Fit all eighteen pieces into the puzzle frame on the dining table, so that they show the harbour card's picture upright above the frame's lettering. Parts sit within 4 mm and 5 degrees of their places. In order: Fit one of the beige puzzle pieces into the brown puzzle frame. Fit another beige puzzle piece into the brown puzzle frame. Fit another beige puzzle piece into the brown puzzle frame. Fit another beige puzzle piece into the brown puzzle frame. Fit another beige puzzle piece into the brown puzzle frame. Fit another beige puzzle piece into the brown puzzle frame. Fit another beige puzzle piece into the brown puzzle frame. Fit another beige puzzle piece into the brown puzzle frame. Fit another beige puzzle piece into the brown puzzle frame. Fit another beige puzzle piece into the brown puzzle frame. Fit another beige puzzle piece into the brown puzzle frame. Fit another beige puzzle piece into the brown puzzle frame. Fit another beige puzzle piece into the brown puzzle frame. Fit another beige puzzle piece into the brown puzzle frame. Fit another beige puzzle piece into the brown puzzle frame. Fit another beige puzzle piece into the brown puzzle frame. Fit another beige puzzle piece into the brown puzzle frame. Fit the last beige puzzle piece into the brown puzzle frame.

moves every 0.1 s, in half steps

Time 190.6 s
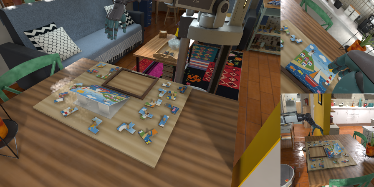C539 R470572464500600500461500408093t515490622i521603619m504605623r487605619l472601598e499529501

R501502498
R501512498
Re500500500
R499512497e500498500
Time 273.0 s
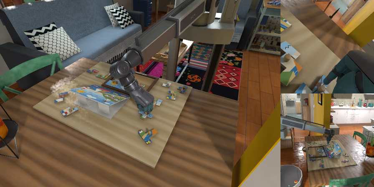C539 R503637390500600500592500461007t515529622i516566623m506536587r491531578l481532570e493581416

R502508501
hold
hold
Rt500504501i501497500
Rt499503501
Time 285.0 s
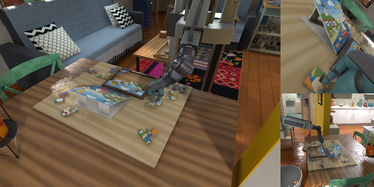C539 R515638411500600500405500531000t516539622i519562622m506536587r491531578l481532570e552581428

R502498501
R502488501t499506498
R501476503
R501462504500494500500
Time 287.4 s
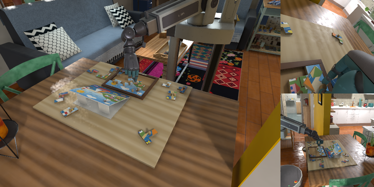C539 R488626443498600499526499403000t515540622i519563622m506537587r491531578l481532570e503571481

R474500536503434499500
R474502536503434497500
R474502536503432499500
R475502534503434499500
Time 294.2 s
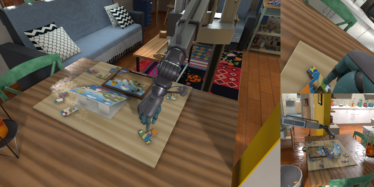C539 R507633364500600500432500427007t515529622i515566623m506536587r491531578l481532570e535577410

R499530477
R500528485
R502522494
R501516498
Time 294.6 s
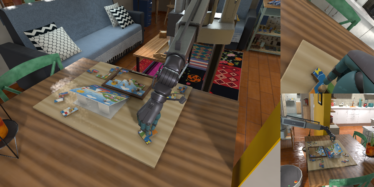C539 R507638361500600500432500427007t515529622i515566623m506536587r491531578l481532570e534581406

hold
hold
hold
Rt500504500i501497500
hold
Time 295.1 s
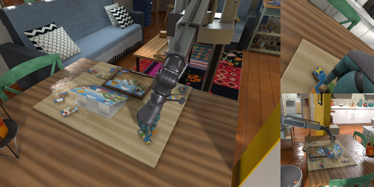C539 R507639361500600500432500427004t515531622i516564623m506536587r491531578l481532570e534582406

Rt500504500
Rt500504500i501497500
Rt500504500
Rt501504500i501497500
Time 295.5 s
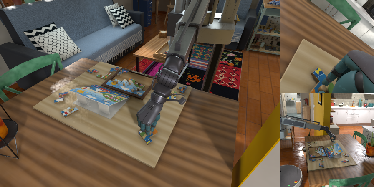C539 R507639361500600500432500427000t515536622i517561622m506536587r491531578l481532570e534582406

Rt501505500i501497500
Rt501505499
Rt501506498
Rt500507498i501497499
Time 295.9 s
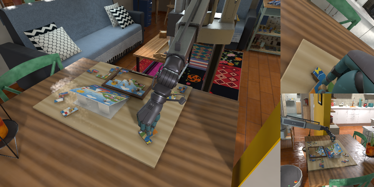C539 R507639361500600500432500427000t516538622i518561622m506536587r491531578l481532570e534582406

Rt500507498
Rt500507498
R504500501t499507498
R504490501
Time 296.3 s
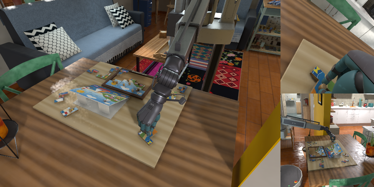C539 R507638361500600500432500427000t515540622i519562622m506536587r491531578l481532570e534582406

R501476503
R500462508500496500500
R498452520500490500500
R495456542500478500500
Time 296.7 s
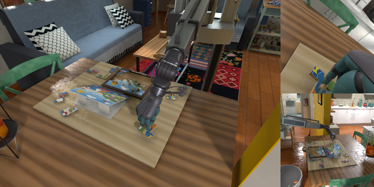C539 R506630364500600500436500423000t515540622i519562622m506537587r491531578l481532570e533576409

R492468567500464500500
R487482595500450500500
R485494610500442500500
R482500618500436500500
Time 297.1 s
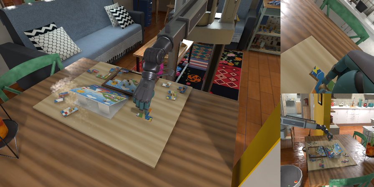C539 R503627384500600500467500405000t515540622i519562622m506537587r491531578l481532570e525572429

R482502620500434500500
R481502622501434498500
R483502621501434498500
R483502621503434499500
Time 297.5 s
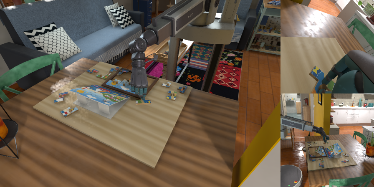C539 R499627408499600499515499401000t515540622i519562622m506537587r491531578l481532570e512572451

R482504620503434499500
R481504622503434499500
R483502622503436499500
R482502624503434499500
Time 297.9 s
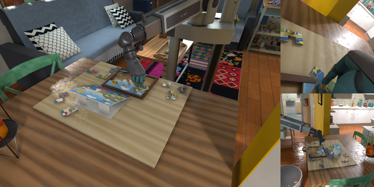C539 R496627430499600498553499415000t515540622i519562622m506537587r491531578l481532570e499572467

R482502620503434499500
R483502614504436499500
R485502608504440499500
R487506588504452499500
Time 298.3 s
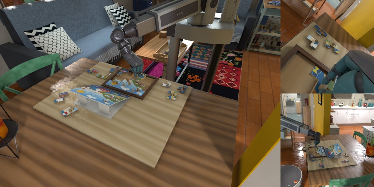C539 R491627456500600498587499451000t515540622i519562622m506537587r491531578l481532570e489572478

R490510566504466499500
R495520536504480499500
R499528516
R500530506502496501500
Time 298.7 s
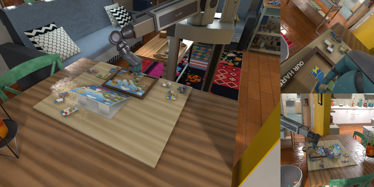C539 R490630463500600499592499462000t515540622i519562622m506537587r491531578l481532570e486575481

R501522503
R502512501
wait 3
R502502501
hold
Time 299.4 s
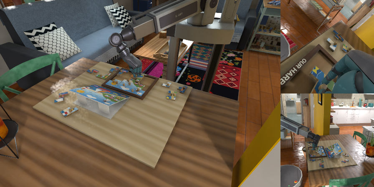C539 R490633463500600499593500463000t515540622i519562622m506537587r491531578l481532570e486577481

hold
hold
R500502500500506500500
R498506499500512500500
R498510499
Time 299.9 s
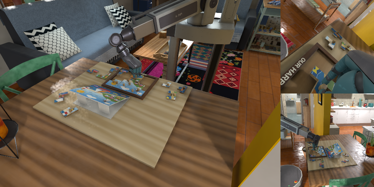C539 R490634463500600499591499458000t515540622i519562622m506537587r491531578l481532570e486578482

R500512500
R499512497499500502500
R499510497
R500508500
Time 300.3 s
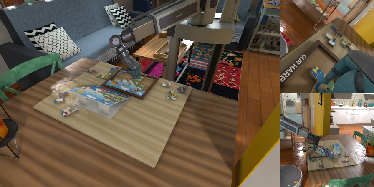C539 R489636462500600499591500458000t515540622i519562622m506537587r491531578l481532570e485579482

hold
R502502501
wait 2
Rt499501499i500497499
Rt499500500i500499500
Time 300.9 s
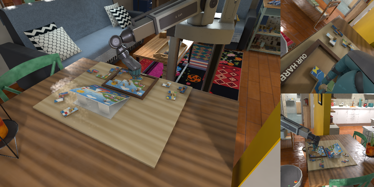C539 R489637462500600499591500458000t514539622i519562622m506537587r491531578l481532570e485580482

Rt501500500i500501500
Rt501500500
Ri500501500
Rt499499500i500501500
Ri500502500
hold
